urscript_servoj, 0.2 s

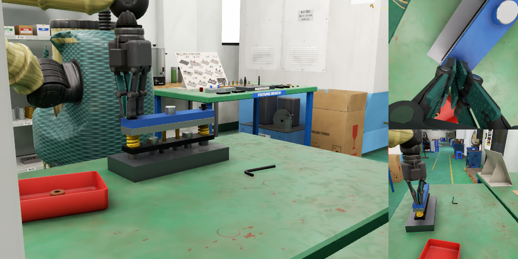R joints 134 49 63 121 -62 -84 130, 589 -177 1000, 0 0 -100, 91 41 0, 5. Torso joints 477. Base. Camera 1378 -571 1125, -80 57 -19, 58 81 0
servoj([2.3382, 0.8512, 1.1033, 2.1053, -1.0854, -1.4578, 2.2616])
rq_move(243)
set_torso([0.477])
set_base([0.000, 0.000, 0.0000])

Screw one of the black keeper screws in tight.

servoj([2.3385, 0.8493, 1.1014, 2.1036, -1.0848, -1.4558, 2.2691])
rq_move(218)
set_base([0.000, 0.000, 0.0001])
